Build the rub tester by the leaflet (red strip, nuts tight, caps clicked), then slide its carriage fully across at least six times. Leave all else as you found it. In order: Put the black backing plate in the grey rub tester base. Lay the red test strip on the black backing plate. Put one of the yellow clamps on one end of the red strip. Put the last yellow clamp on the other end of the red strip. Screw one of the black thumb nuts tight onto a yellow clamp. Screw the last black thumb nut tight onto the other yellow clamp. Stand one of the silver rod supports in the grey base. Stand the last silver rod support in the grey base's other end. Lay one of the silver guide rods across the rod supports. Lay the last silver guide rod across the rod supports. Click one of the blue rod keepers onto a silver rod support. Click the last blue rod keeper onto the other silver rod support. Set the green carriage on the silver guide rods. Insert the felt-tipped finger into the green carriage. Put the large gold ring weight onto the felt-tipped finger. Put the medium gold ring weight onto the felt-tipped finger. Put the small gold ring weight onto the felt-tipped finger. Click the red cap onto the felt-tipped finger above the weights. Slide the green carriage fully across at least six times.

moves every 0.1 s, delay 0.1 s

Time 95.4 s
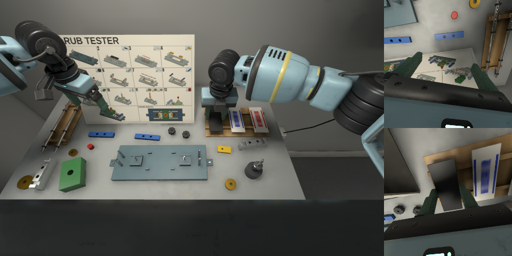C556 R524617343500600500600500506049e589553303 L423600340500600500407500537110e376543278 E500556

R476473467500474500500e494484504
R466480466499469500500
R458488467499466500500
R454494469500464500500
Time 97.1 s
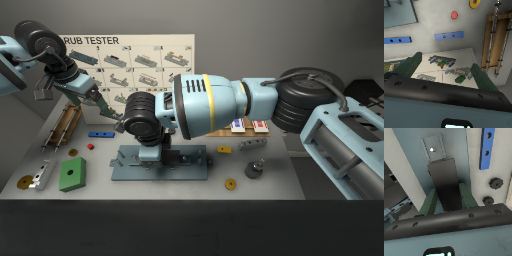C556 R478618304500600500500500600049e555554305 L423600340500600500407500537110e376543278 E500556

hold
R500501498500499500500
R499502496499498501500
R497502496496499503500
R496501498494500505500e506504500
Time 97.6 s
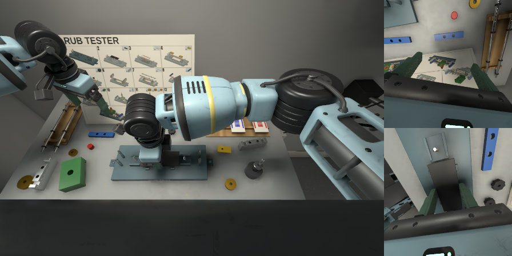C556 R478619303498600498499502600049e555555305 L423600340500600500407500537110e376543278 E500556

R498503499493500505500e506504500
R500504500495499503500
R503503500497500501500
R506501500499500499500
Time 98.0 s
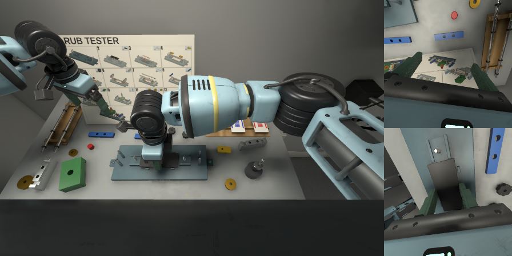C556 R477620303494599490498510600049e557557305 L423600340500600500407500537110e376543278 E500556

R505502500500500497500
R502503500500500494500
R501503501
R500501503501500497500
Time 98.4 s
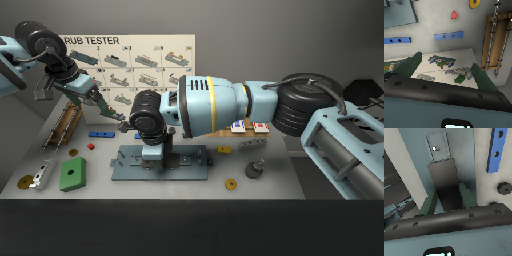C556 R478621303499599490499510599049e555557305 L423600340500600500407500537110e377543278 E500556

R500501502505500499500
R500502501508500499500
R500504500507500500500
R500506499504500500500
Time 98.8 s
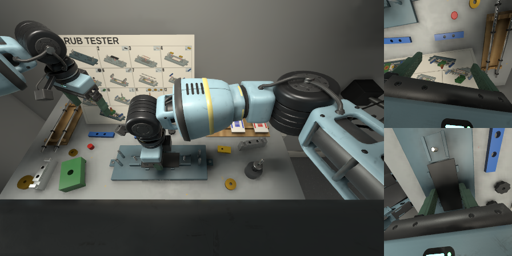C556 R478622303500600499499501600049e554556305 L423600340500600500407500537110e376543278 E500556

hold
hold
hold
R500501500500500500510
R500501500500500500508
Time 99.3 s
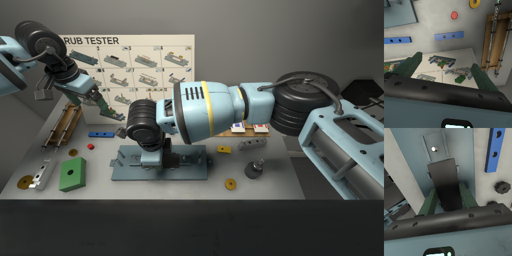C556 R478623303500600500499500600053e554556305 L423600340500600500407500537110e376543278 E500556

hold
hold
R500495500500499500500
R502487501500497500500
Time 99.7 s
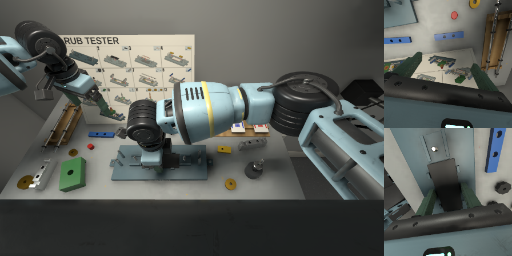C556 R478623303500600500499500600057e554556305 L423600340500600500407500537110e376543278 E500556

R510479504500493500500
R523474510500488500500
R533476514500484500500
R538480515500483500500
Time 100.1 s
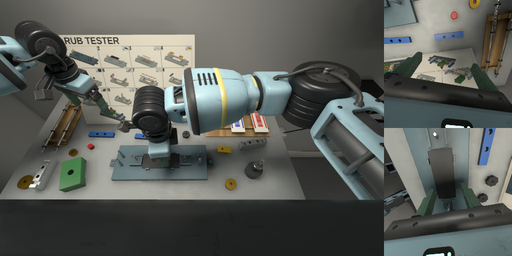C556 R487613307500600500482500598057e563550307 L423600340500600500407500537110e376543278 E500556

R539485515500482500500e538486500
R538488515500482500500e536487498
R537490516500482499500e535489497
R536492515500482499500
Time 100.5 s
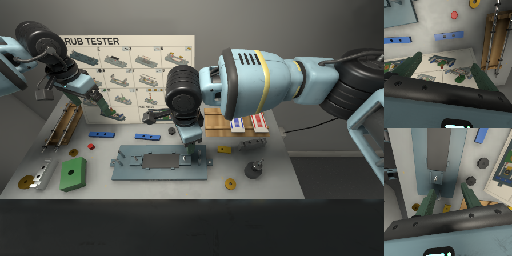C556 R503608313500600500457500590057e579545306 L423600340500600500407500537110e376543278 E500556

R536492515500482500500
R535493516500482500500
R534496517500482499500
R533497517500482499500
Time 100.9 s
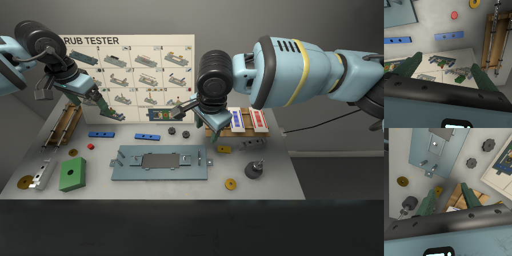C556 R518605320500600500434500575057e593543303 L423600340500600500407500537110e376543278 E500556

R534499518500482500500
R534502519500482500500
R534504519500482500500e521497490
R534504518500482499500
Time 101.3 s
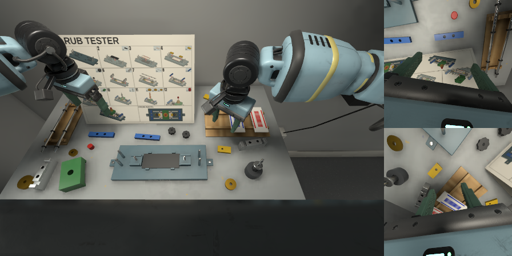C556 R532605328499600500417500555057e603543299 L423600340500600500407500537110e376543278 E500556

R535504519500482499500
R536505518499481500500
R537505519500481500500
R538506520500482500500
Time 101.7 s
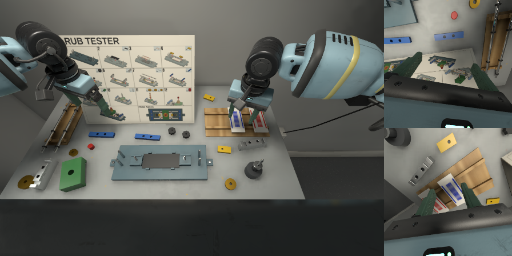C556 R547607336499600500405500531057e612543294 L423600340500600500407500537110e376543278 E500556

R539508520500482500500
R540509520500482500500
R535511518501484499500e510501493
R525513513501488499500
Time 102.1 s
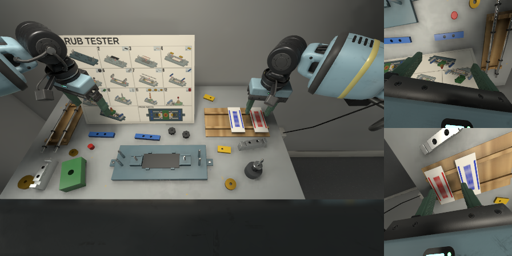C556 R563611344500600500400500506057e617544290 L423600340500600500407500537110e376543278 E500556

R514510507500493500500
R506505503
hold
hold
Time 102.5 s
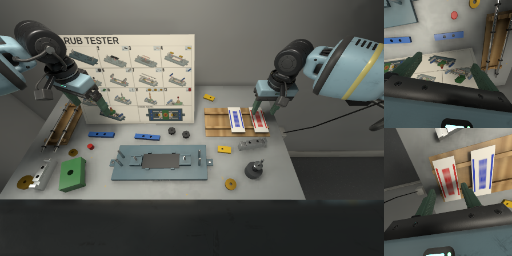C556 R567614346499600500400499500057e618545289 L423600340500600500407500537110e376543278 E500556

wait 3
R499499500
hold
R499500500
hold
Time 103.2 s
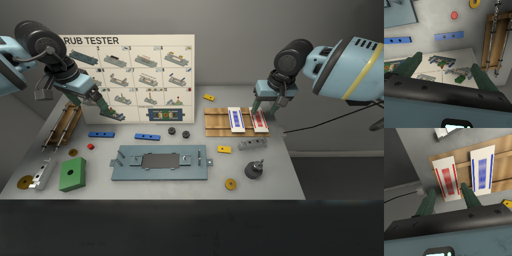C556 R567613346500600500400500500057e618545289 L423600340500600500407500537110e376543278 E500556

hold
R499509500
R499517500500499500500
R499521499
R499520499
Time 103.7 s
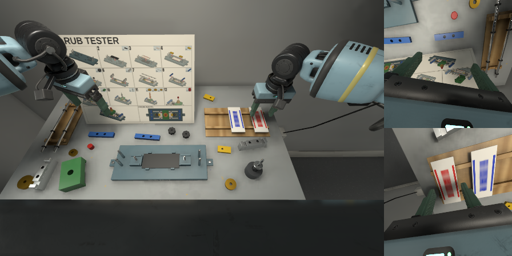C556 R567618346500600500400500499057e617548290 L423600340500600500407500537110e376543278 E500556

R500514500
R500508500
hold
hold
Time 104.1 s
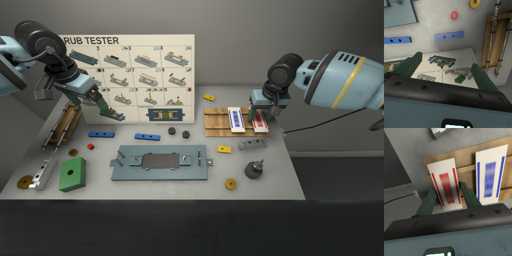C556 R567623346500600500400500499057e616550290 L423600340500600500407500537110e376543278 E500556

hold
R500500500500500500486
hold
hold
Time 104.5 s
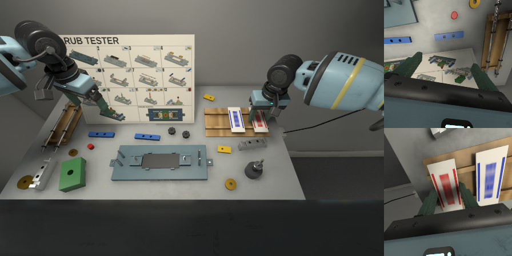C556 R567623346500600500400500499049e616550290 L423600340500600500407500537110e376543278 E500556

hold
R499496500
R496488499500502500500
R487481495500507500500
R474479489500512500500e493489506
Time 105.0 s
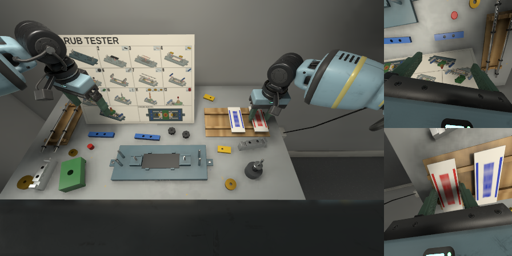C556 R565620346500600500400500501049e616548290 L423600340500600500407500537110e376543278 E500556

R465480485500515500500e489489509
R461482484500517500500e487491510
R461486483499519500500
R461485483500519500500
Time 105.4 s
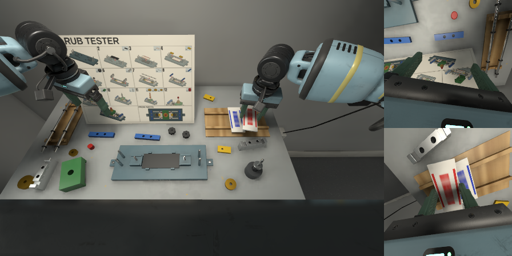C556 R551612339500600500403500524049e611545294 L423600340500600500407500537110e376543278 E500556

R462487482500518500500
R463489482500518500500
R464491482500519500500
R466493482500519500500e479496510
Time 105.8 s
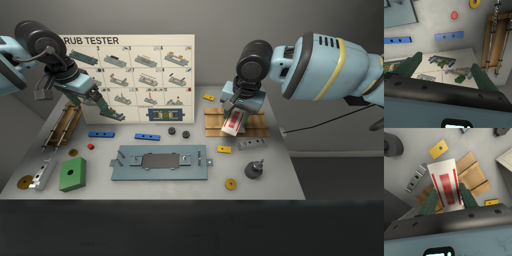C556 R535607331500600500413500550049e603544299 L423600340500600500407500537110e376543278 E500556

R465495481500519501500e477496510
R465497481500519501500
R465499481500518501500
R465499482500518500500
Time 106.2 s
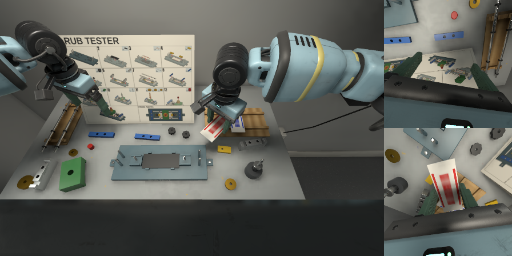C556 R520605323500600500430500572049e593543303 L423600340500600500407500537110e376543278 E500556

R464499483500519500500
R463499483500519500500
R463500482500519500500e467500506
R463502482500518500500e466500505
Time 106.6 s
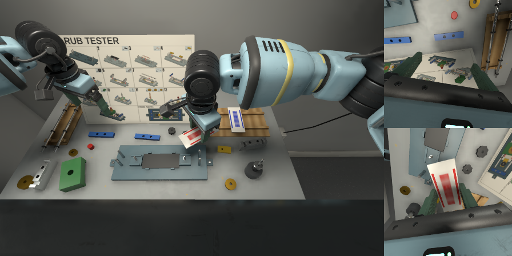C556 R507605317500600500449500586049e583544306 L423600340500600500407500537110e376543278 E500556

R462504482500518501500e465503503
R461508481500519501500e463506501
R461513482500519500500
R464522483500518500500
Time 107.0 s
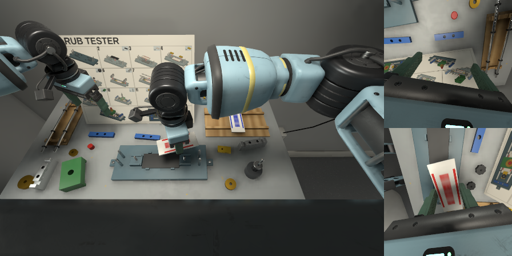C556 R488608308500600500478500598049e563547307 L423600341500600500407500537110e376543278 E500556

R471525486500515500500
R484525492500511501500
R494518497500507501500
hold
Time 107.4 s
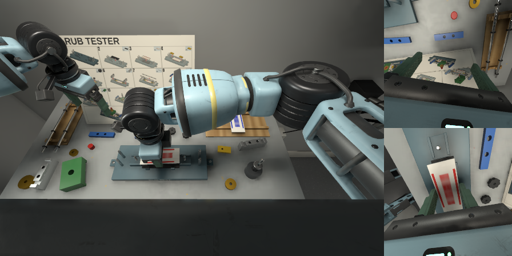C556 R478618303500600500498500600049e555554305 L423601341500600500407500537110e377543278 E500556

hold
hold
R499502499497499502500
R498505499494499505500
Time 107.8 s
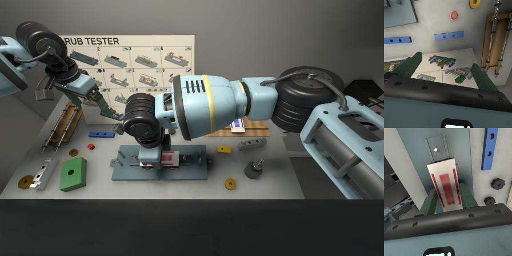C556 R478619303499600499499501600049e555554305 L423601341500600500407500537110e376543278 E500556

R498506500493499505500
R500505500494500502500
R502503500497500501500
R504502500499500500500
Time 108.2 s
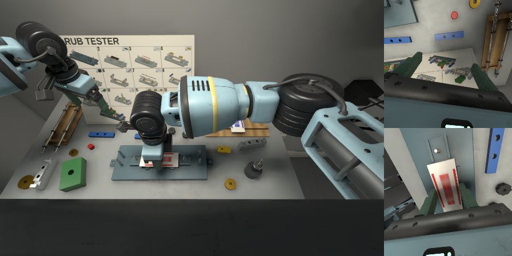C556 R477621303495599491498509600049e557557305 L423601341500600500407500537110e376543278 E500556

R503502500500500497500
R502502500500500494500
R501502501500500495500
R500501502501500497500
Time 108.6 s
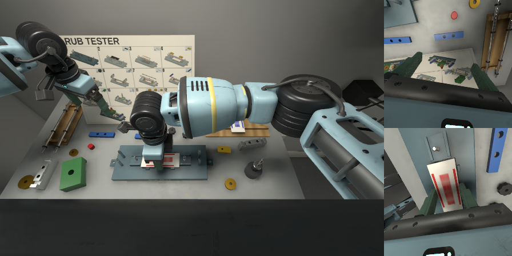C556 R478622303499599490498510599049e555557305 L423601341500600500407500537110e377543278 E500556

R500501502505500499500
R500502501508500500500
R500502500507500500500
R500502499504500500500e498495501
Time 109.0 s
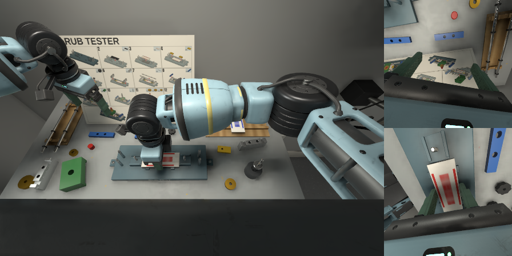C556 R478622303500600496498504600049e554557305 L423601341500600500407500537110e376543278 E500556

hold
hold
hold
R500502500500500499510
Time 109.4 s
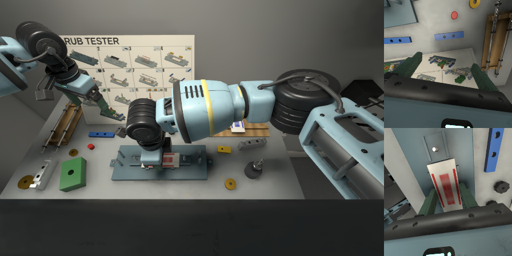C556 R478623303500600500499500600049e554555305 L423600341500600500407500537110e376543278 E500556

R500502500500500499508
hold
hold
R500495501
R501488502500501501500
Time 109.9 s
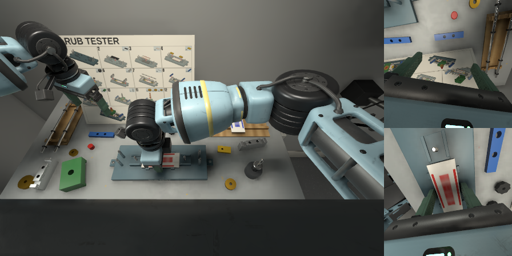C556 R478623303501600499499501600057e554555305 L423600341500600500407500537110e376543278 E500556

R508483509501502501500
R519482520501504501500
R528485530501506502476
R533488536501507503500
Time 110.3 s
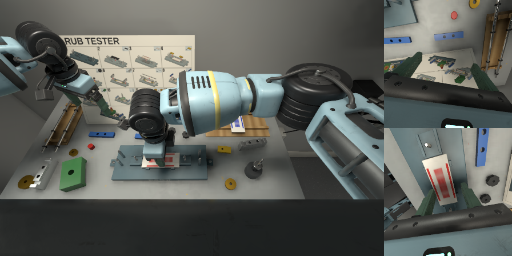C556 R482617307499600501502499600057e559552306 L423600341500600500407500537110e377543278 E500556

R535491537501507503500
R536493537501508503500
R536495537501509504500e534495498
R536496537501509504500
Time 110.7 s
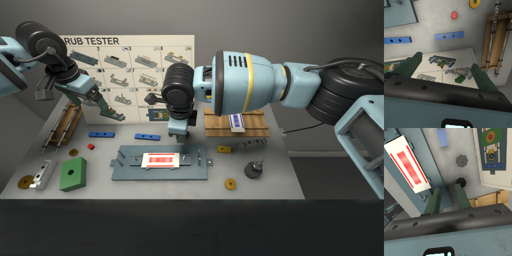C556 R498612325494600503514498599033e578549306 L423600341500600500407500537110e376543278 E500556

R536497538501509503500
R534497539501509503500
R531499541501508504500
R527500544501508504500
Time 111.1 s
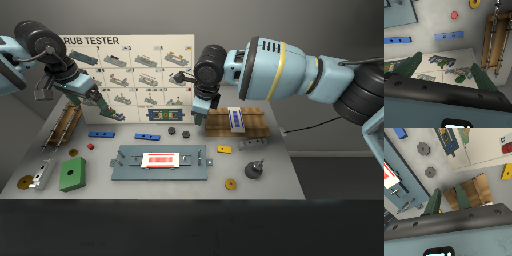C556 R511611339490599505526498597033e586549304 L423600340500600500407500537110e376543278 E500556

R521501547501508503500e498500500
R514502549501508503500e487500503
R509503549501508503500e477502505
R505506547501507503500
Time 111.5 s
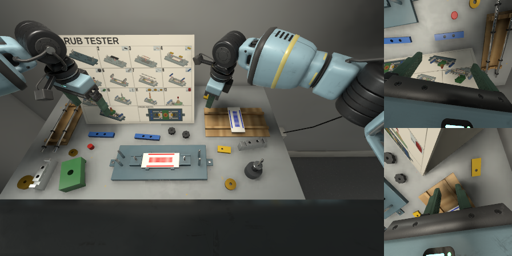C556 R521611362485599507539499592033e583550305 L423600340500600500407500537110e376543278 E500556

R502507541501506503500
R500512528500504502500
R499512516501502501500
R499507507501501500500
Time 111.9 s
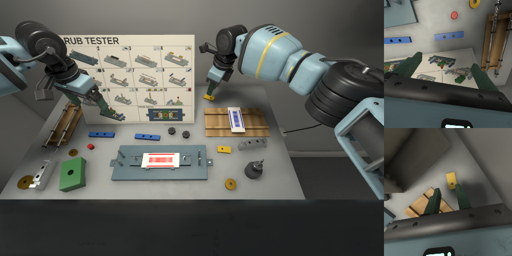C556 R522614376482598509545501589033e572552306 L423600340500600500407500537110e376543278 E500556

hold
hold
hold
R499507500
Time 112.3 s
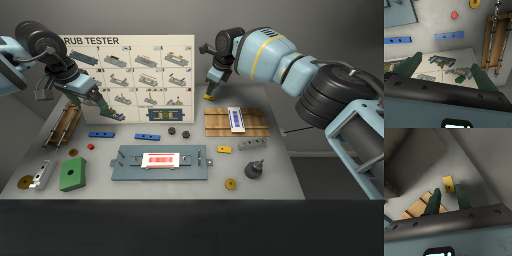C556 R522616378482598510546500589033e569553306 L423600340500600500407500537110e376543278 E500556

R498513501500499500500
R497519501
R498519501500499500500
R499517500
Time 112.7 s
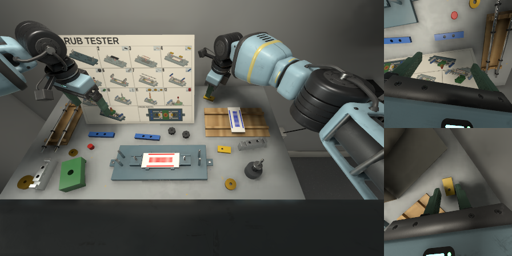C556 R521620379482598509545500589033e567556306 L423600340500600500407500537110e376543278 E500556

R500510501
R500505500
hold
hold
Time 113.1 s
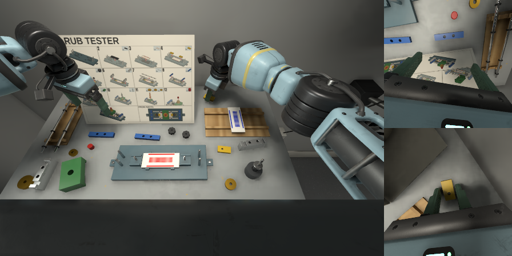C556 R521626379481598509545500589033e564558305 L423600340500600500407500537110e376543278 E500556

R500500500500499500483
hold
R500500500
hold
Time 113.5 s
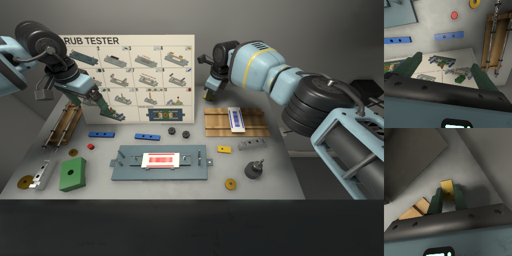C556 R521626379481598509544500590023e564558305 L423600340500600500407500537110e376543278 E500556

R500499500
R500493497500500500492
R500486493500499500500
R500484483500497500500e532491500
R499487472500496500500e540491498
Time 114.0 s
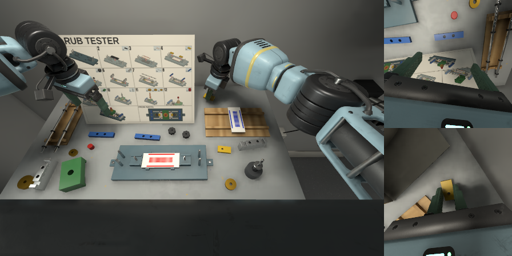C556 R521622376481598509543500590023e572556305 L423600340500600500407500537110e376543278 E500556

R499488463500494500500e542493496
R497489454499492500500e539494494
R495491449499491500500e535495493
R492491448500491500500e528495493
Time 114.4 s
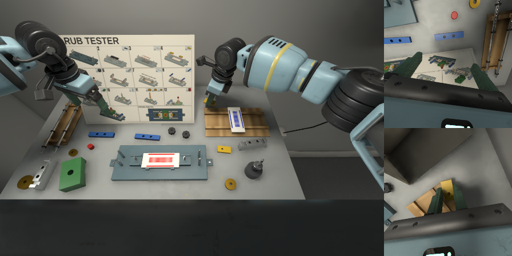C556 R520617359481598508534499594023e589553303 L423600340500600500407500537110e376543278 E500556

R487491449499491500500e518496495
R481490452499490500500e508496498
R476491454499490500500e500497501
R473490455500490500500e494496502 Le500496500
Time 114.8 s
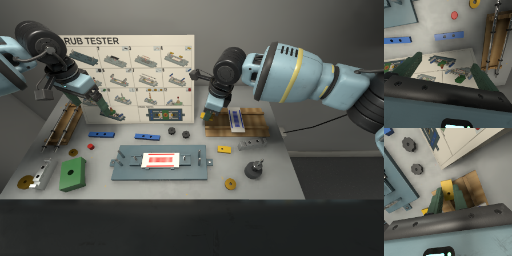C556 R514613338480598505521499598023e593551302 L423600340500600500407500537110e376543278 E500556

R472490456500491500500e490496503
R473490455499491501500e488497504
R476493454499491501500e488499504
R478495454500492500500e486500504
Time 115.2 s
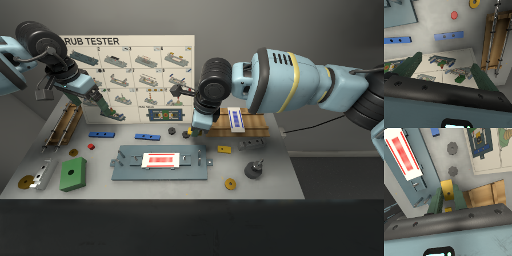C556 R503609319479598502507500600023e589550304 L423601340500600500407500537110e376542278 E500556

R481499461500494500500e486502504 L500499500
R487506472e489505502
R493507484
R497504494
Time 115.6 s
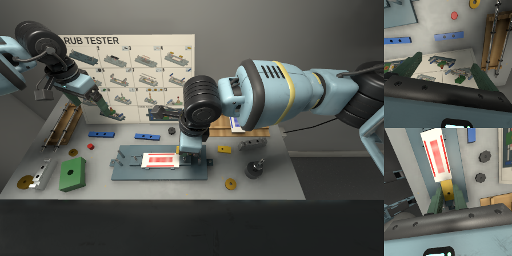C556 R496609305480598500500500600023e585551305 L423600340500600500407500537110e376542278 E500556

hold
hold
hold
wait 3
R501500501
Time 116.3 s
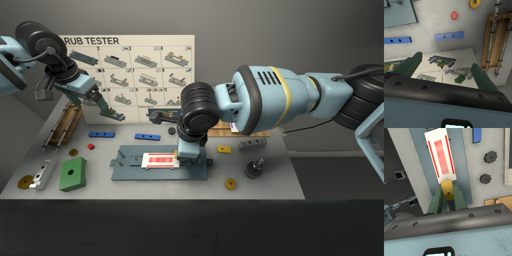C556 R496611303479598500500500600023e584552305 L423600340500600500407500537110e376542278 E500556

hold
hold
hold
R500502499500498500500
R499503498500497500500
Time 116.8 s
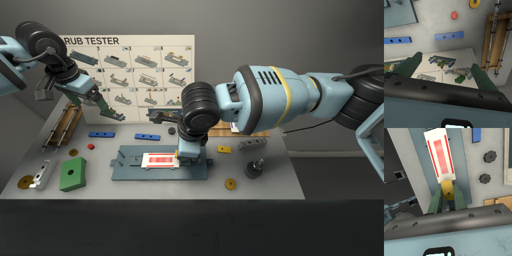C556 R496611303479598500499500600023e584552304 L423600340500600500407500537110e376542278 E500556

R499505499
R500506500
R500507500
R500508500
